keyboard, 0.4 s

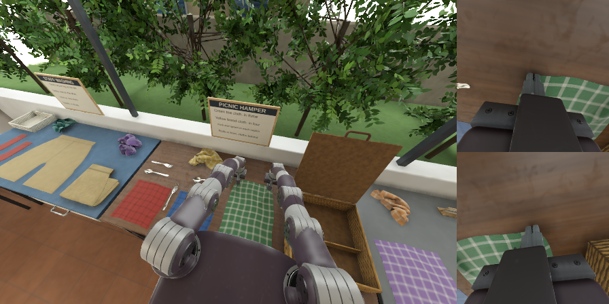R 281 942 529, 0 100 7, 96 2 -26, 3. L 69 943 575, 2 100 7, 97 -1 -26, 3. Base. Head 15 48. Camera 957, 0 75 67, 100 0 0

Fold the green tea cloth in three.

R> a2 r6 s1 z3 L> d1 r5 s2 z3
